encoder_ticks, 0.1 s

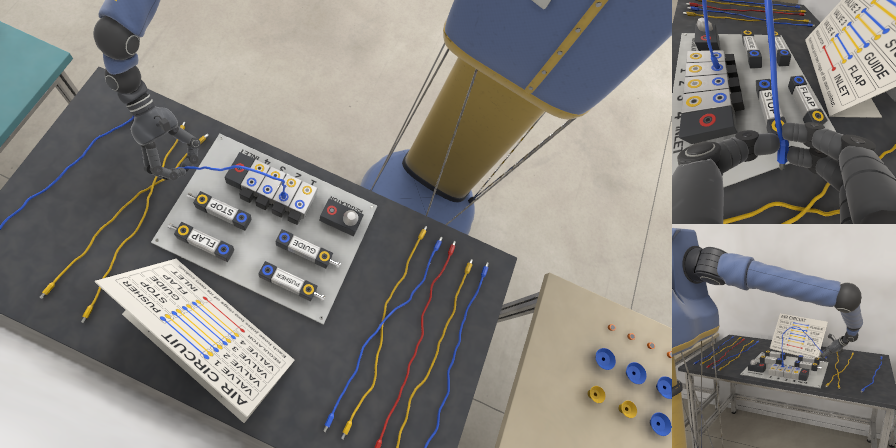R joints 61 73 -89 82 -39 35 112, 714 -553 132, 23 67 -70, 97 -19 13, 3, tips 0 -16 158, 15 6 160, -15 14 159. Torso joints 923. Base. Camera 972 -28 1251, -32 -11 -94, -57 82 10
2740,2884,1035,2982,1599,2450,3318,3,0,-16,158,15,6,160,-15,14,159,923,0,0,2048

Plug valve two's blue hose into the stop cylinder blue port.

2652,2897,1084,3001,1726,2524,3410,0,0,-1,148,15,-7,151,-15,0,152,923,0,0,2048
